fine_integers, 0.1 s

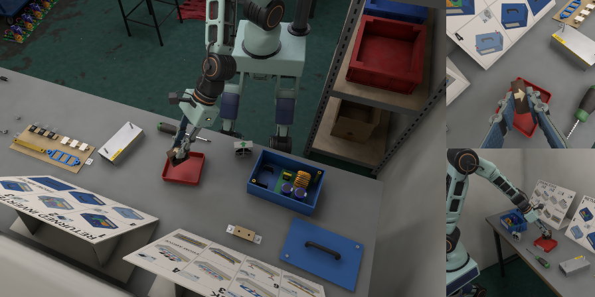R 531 -192 120, 40 -42 -82, -73 -69 -1, 24. Base. Camera 976 63 875, -52 -14 -84, -18 98 -5
53074,-19188,11968,25597,-11086,8179,2367,0,0,0

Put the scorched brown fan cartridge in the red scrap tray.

53061,-18872,9768,25589,-11062,8191,0,-14,-20,2
